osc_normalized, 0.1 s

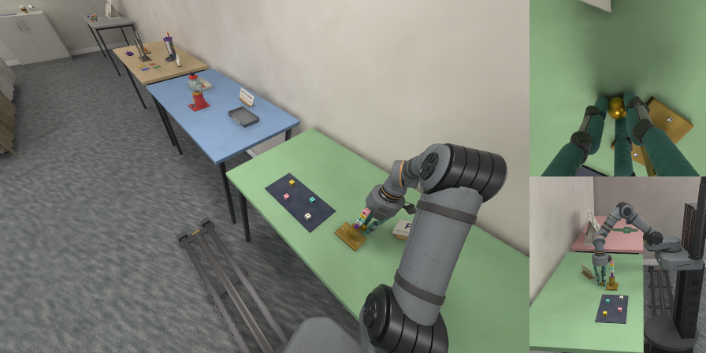R 547 183 18, -5 2 -100, -38 -92 0, 24. Base. Camera -1 221 731, 51 45 -74, 66 -75 0

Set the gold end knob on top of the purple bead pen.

[0.001, 0.000, 0.049, 0.000, 0.000, 0.000, 0.72, 0.000, 0.000, 0.000]
